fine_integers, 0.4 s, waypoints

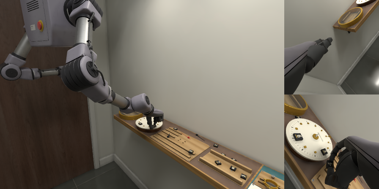R 264 -436 48, 14 -13 -98, 99 10 13, 8, tips 16 29 108, 22 59 110, 5 45 63, -12 43 56, -28 40 51. L 241 239 108, 0 0 -100, -82 57 0, 29, tips 56 -104 75, 30 -143 96, 5 -153 102, -20 -145 97, -44 -123 85. Base. Camera -418 -856 466, 77 58 -28, 60 -80 0
26370,-43635,4818,19920,21800,17,817,1574,2921,10841,2200,5948,10968,500,4528,6308,-1174,4251,5596,-2772,4003,5059,24093,23912,10804,-14592,27780,-49,2934,5557,-10380,7465,3028,-14289,9644,500,-15340,10240,-2011,-14472,9721,-4438,-12253,8514,0,0,0

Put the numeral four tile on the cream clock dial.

26562,-42646,4649,25586,15193,633,0,1675,3804,10520,2199,5241,10566,500,4530,6299,-1161,4273,5655,-2749,4016,5140,24143,23933,10756,-14792,27700,-9,2884,5545,-10387,7463,3004,-14280,9657,500,-15294,10288,-2014,-14459,9733,-4422,-12279,8535,-2,19,0
